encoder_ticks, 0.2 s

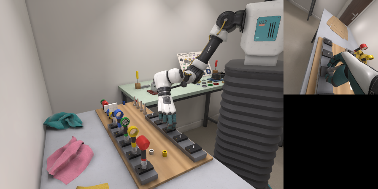R joints 9 26 97 47 -76 -35, 466 -308 63, -1 -1 -100, 78 63 -1, 26, tips 15 26 124, 24 67 125, 6 68 125, -10 40 66, -21 40 59. Torso joints 442. Base. Camera 1088 -24 459, -77 -54 -34, -56 83 -4
2152,2343,3157,2583,1187,1647,26,15,26,124,24,67,125,6,68,125,-10,40,66,-21,40,59,442,0,0,2048

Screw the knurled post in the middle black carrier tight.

2262,2353,3019,2735,1024,1303,26,14,26,124,24,67,125,6,68,125,-10,40,65,-21,39,60,442,0,0,2048
